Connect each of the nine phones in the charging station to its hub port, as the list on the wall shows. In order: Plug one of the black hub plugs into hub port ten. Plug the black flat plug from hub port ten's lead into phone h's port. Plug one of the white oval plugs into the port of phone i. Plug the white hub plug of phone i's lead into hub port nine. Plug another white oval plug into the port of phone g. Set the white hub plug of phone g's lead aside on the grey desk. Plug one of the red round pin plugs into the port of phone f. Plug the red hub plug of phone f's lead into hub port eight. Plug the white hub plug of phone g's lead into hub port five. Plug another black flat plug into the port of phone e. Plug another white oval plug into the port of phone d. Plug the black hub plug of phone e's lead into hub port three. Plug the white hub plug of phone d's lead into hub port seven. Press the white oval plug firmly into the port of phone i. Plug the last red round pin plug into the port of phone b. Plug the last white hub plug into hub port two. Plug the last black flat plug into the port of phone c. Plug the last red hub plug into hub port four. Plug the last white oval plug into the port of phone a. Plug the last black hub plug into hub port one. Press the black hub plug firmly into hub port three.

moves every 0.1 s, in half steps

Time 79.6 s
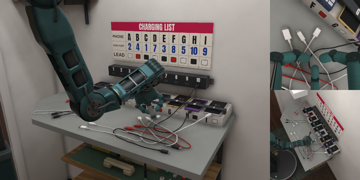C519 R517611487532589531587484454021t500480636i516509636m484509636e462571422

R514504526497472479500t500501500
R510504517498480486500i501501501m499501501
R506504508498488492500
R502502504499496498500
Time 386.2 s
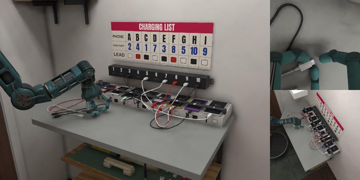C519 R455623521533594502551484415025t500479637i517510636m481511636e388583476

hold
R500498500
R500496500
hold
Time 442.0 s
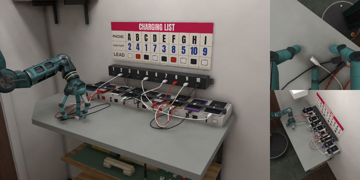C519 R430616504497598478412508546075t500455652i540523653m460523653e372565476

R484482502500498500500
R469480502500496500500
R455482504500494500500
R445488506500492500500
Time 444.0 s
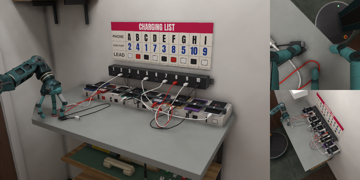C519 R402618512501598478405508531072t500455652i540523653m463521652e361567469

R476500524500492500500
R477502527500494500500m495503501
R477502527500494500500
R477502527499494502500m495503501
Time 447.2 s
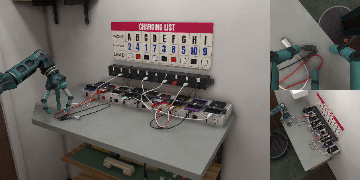C519 R411611509502598478403508523074t500455652i540523653m461523652e362567468

R551502463
R548508466
R538516473
R523524482
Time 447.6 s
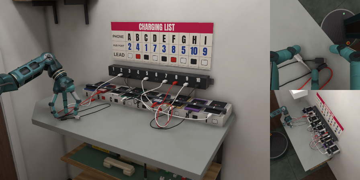C519 R420614502503598478403508523074t500455652i540523653m461523652e362567467

R510526491
R503522497
R500514500
R500508500
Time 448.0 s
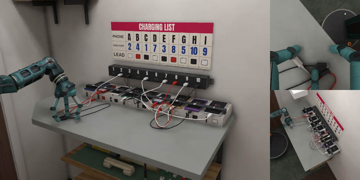C519 R421617502503598478403508523074t500455652i540523653m461523652e362567466

R494504499
R487502499
R483500499
R482500501m499500501
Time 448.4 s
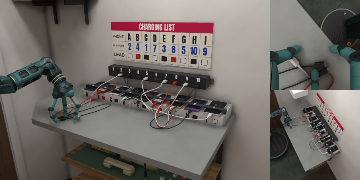C519 R418618501503598478403508523074t500455652i540523653m461522652e361567465

R481500503
R479500502
R477502503
R479502504
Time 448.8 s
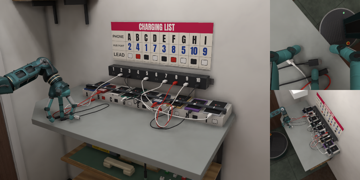C519 R414618502503598479403509523073t500455652i540523653m462522652e360567463

R486502503
R494500499m498501501
R503492499m497502501
R509486500
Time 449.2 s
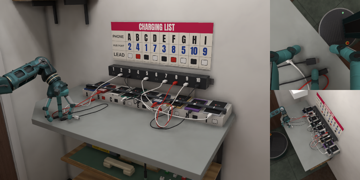C519 R413617502503598478403508523075t500455652i540523653m460523653e359567463

R507488499m499500500
Rm501500499
hold
hold
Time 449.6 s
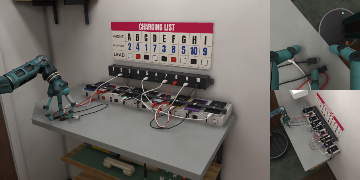C519 R413616502503598478403508523074t500455652i540523653m461523653e359567463

hold
R501496503
R501482503
R500470500500502500500t500502498i497498498m502499498
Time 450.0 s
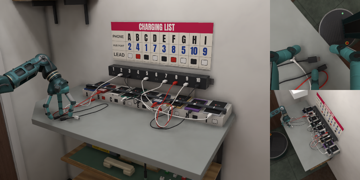C519 R414614502503598478403508523074t500455652i540523653m461523652e360567463

R500478500506512501500t500507492i493496490m507496490
R497492501514524502500t500511487i490494485m511494484
R497500503523540502500t500512487i490494487m510494487
R495502502528552501500t500511491i491495492m509495492
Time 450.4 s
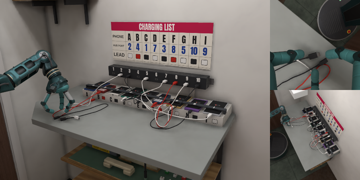C519 R413611503499600491411503546048t500468639i528516638m472516638e360567464

R495502502530558502500t500507496i491495497m509495498
R494502504531562503500i491495499m510494499
R494500504533564504500t500502500i495497500m504497500
R492500503533564504500t500504500i496497500m504498500
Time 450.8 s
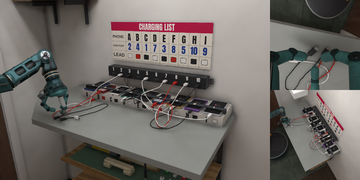C519 R412612504498599513436488576031t500473636i520511637m481511636e359567462

R492500503533564504500t500507500i497498500m502499500
R494500504531564503500t500505500
R492500503531564505500t500504500
R493498506531564505500t500500499i497498499m503498499
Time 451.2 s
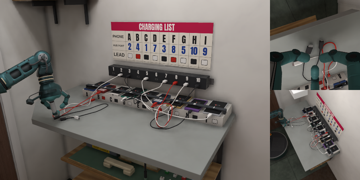C519 R410612506510592538485463592023t500479637i517510637m483510636e354567458

R493498506530566507500t500503498i495497497m506497497
R495496507529566508500t500500499i499500500m501500500
R493496506528566510500t500501501i502501501m498501501
R494496504525566513500
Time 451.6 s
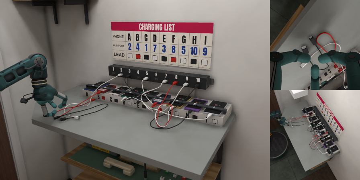C519 R409611507526584548531445578020t500480636i515509636m485509636e349566454

R496494505524566515500
R495492507523566517500
R493492506520566520500
R494492504518566523500
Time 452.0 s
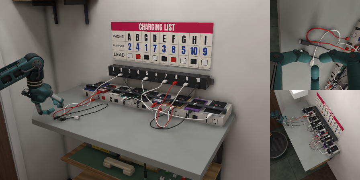C519 R408609509539581545570443543022t500480637i517510637m483510636e346566452

R495492502517566527500
R497494503515564531500
R497500501512562533500
R496508498509560534500
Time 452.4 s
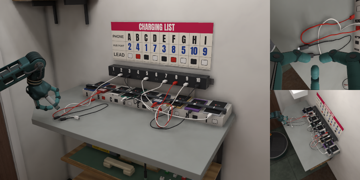C519 R407608509539586534592460498022t500481637i517510637m483510636e346566454

R498514499504552535500
R500518500502542531500
R500518500500530526500
R501516498498522519500
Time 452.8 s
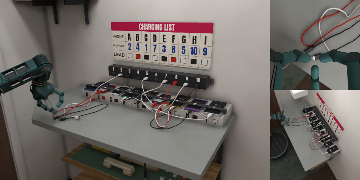C519 R407612508528593524593480470022t500481637i517510637m483510636e350566457

R501510498498510510500
hold
R500498500500500500500
hold
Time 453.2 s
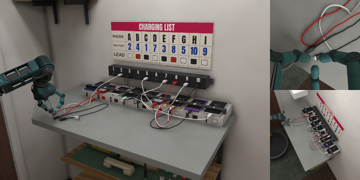C519 R406613508526594523593482468022t500481637i517510637m483510636e351567458

R500500500
R499504502
R496516509500502500500
R494528515502504501500
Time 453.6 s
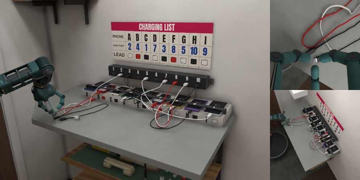C519 R406614509526594523593482467022t500481637i517510637m483510636e351567457

R494536515502506501500
R495538511
R498532505500502500500
R500522500
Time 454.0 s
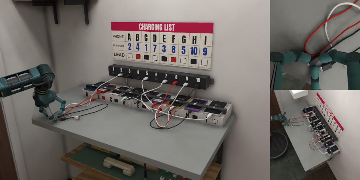C519 R405623511526594522592483464022t500481637i517510637m483510636e351567457

R500514500
Rt500503500i497498500m502499500
R500504500t500505501i495497500m504498501
hold
